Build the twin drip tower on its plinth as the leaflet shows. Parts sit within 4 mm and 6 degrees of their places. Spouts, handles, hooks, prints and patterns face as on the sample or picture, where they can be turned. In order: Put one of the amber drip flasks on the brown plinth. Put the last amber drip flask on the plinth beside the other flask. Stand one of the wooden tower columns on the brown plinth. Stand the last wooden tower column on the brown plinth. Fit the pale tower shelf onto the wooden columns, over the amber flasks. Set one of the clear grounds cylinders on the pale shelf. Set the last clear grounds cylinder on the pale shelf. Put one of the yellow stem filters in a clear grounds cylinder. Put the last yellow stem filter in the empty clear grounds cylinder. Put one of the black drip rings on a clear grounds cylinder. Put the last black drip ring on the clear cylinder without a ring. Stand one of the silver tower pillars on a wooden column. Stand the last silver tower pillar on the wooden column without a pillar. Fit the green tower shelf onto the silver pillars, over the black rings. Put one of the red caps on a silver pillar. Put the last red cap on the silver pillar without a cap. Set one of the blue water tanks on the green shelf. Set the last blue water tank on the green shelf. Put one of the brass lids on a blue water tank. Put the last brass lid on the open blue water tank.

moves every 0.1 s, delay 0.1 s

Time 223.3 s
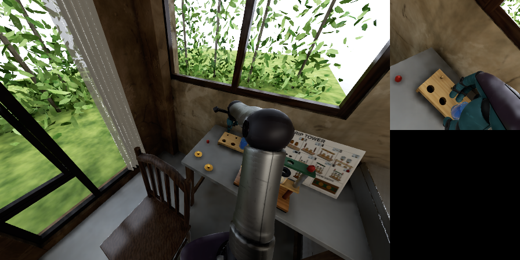C537 R553634420500600499533501594035t515522624i523572625m506572625r490540566l478539560e540551310

R462534546501496500500
R463537545501496500500
R464541543501496500500
R466545540501496500500
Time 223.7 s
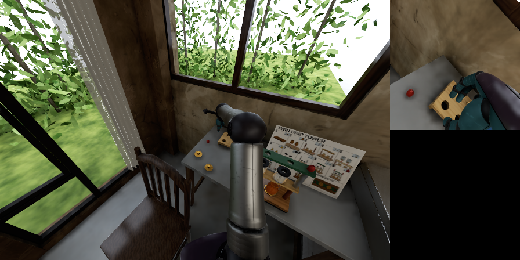C537 R542644433500600499530501596035t515522624i523572625m506572625r490540566l478539560e537560321

R470549536
R473553532501497500500
R478556526
R483556519
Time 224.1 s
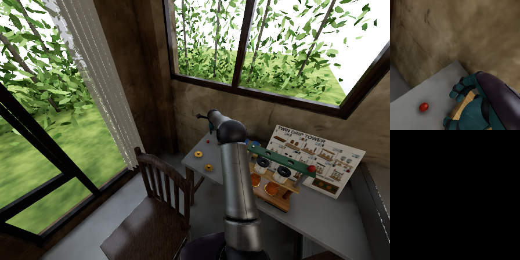C537 R531663447500600499526501597035t515522624i523572625m506572625r490540566l478539560e531579337

R490548511
R495537505
R499522502
hold
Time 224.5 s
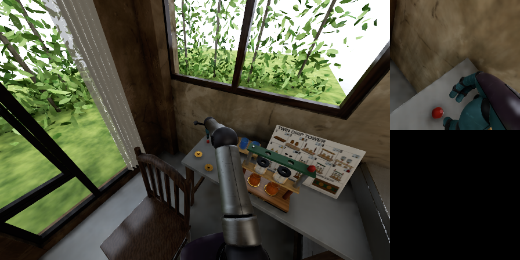C537 R528677450500600500525500597035t515522624i523572625m506572625r490540566l478539560e529588341

hold
R500500499
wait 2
R501507499500499501500
R501516499
